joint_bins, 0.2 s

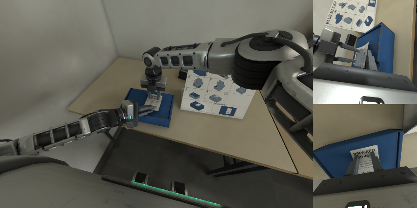R joints 93 -12 -114 57 107 -71 67, 469 101 891, 1 0 -100, -3 -100 0, 34. L joints -2 55 -37 130 16 -19 -47, 382 103 901, 67 -66 -34, -44 1 -90, 10. Torso joints 425. Base. Head 12 52. Camera 113 15 1291, 61 13 -78, 20 -98 0

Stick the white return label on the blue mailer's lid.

128 128 128 128 128 128 128 79 123 142 133 136 135 127 135 35 128 128 128 128 128 128
